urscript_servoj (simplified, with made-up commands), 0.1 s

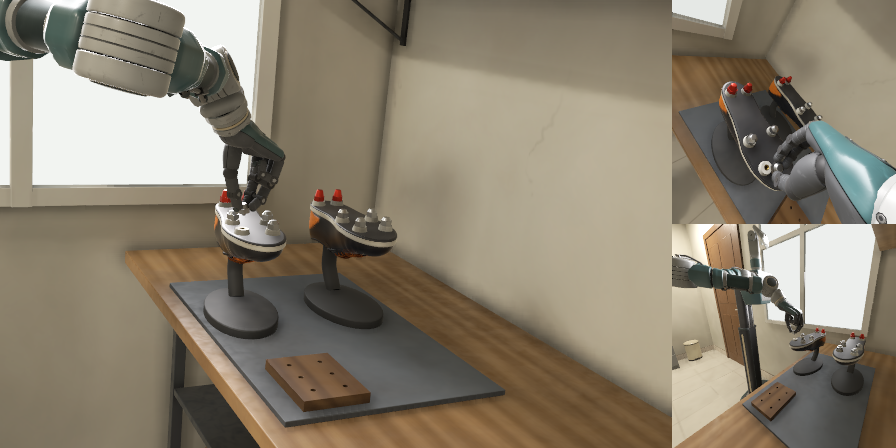R joints 96 92 -109 134 -126 54 -132, 412 -284 232, -1 0 -100, 100 10 -1, 10, tips 15 31 124, 24 57 126, 6 55 125, -10 42 56, -22 41 51. Torso joints 748. Base. Camera -385 -1273 533, 69 68 -25, 72 -69 10
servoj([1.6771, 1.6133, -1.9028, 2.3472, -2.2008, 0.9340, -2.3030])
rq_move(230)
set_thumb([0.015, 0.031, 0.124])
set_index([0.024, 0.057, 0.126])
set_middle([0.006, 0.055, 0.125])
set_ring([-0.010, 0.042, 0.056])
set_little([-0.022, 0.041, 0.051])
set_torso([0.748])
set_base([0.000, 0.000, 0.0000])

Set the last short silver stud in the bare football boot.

servoj([1.6396, 1.5802, -1.9294, 2.3367, -2.2734, 0.9041, -2.2403])
rq_move(255)
set_thumb([0.016, 0.038, 0.122])
set_index([0.023, 0.052, 0.124])
set_middle([0.006, 0.052, 0.123])
set_little([-0.021, 0.041, 0.052])
set_base([0.000, 0.000, 0.0006])
